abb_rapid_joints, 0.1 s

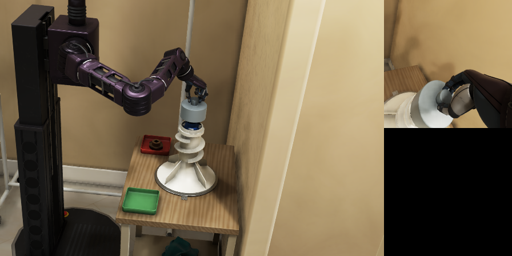R joints 81 42 -74 117 -121 79 -127, 503 -64 359, 0 0 -100, 93 36 0, 23, tips 14 21 104, 21 57 105, 5 57 105, -9 36 47, -18 35 43. Torso joints 724. Base. Camera 472 -1764 1208, 2 87 -50, 99 4 10
MoveAbsJ [81.3,41.7,-74.4,116.6,-120.8,78.7,-127.1], vmax, fine, tool0;
g_MoveTo 23.3;
Set_thumb [13.6,20.8,104.4];
Set_index [20.8,56.9,105.3];
Set_middle [4.8,56.5,105.0];
Set_ring [-8.7,35.6,47.1];
Set_little [-18.5,35.3,42.6];
Set_torso [724.5];
Set_base [0.0,0.0,0.0];

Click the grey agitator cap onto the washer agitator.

MoveAbsJ [81.6,42.5,-79.4,116.9,-123.1,74.6,-125.0], vmax, fine, tool0;
g_MoveTo 8.3;
Set_thumb [17.6,55.6,89.4];
Set_index [17.1,37.1,98.4];
Set_middle [4.4,41.1,98.1];
Set_ring [-9.1,36.0,47.2];
Set_little [-18.2,35.3,42.5];
